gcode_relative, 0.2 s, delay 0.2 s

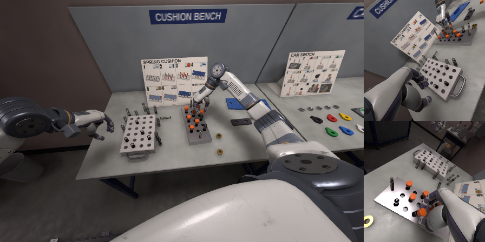R 522 -339 101, -19 -10 -98, 25 96 -15, 15, tips 15 31 124, 24 61 125, 6 61 125, -10 42 56, -22 41 51. L 494 128 192, 0 0 -100, -70 72 0, 25, tips 15 -27 124, 24 -67 125, 6 -67 126, -10 -40 66, -21 -39 59. Base. Camera 121 -32 586, 59 -27 -76, -41 -91 0

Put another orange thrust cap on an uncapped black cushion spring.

T1 G91 G1 X0.0 Y0.4 Z-0.2 A0.0 B0.0 C0.0 S0.4
T2 G91 G1 X0.0 Y0.0 Z0.0 A0.0 B0.0 C0.0 S25.6
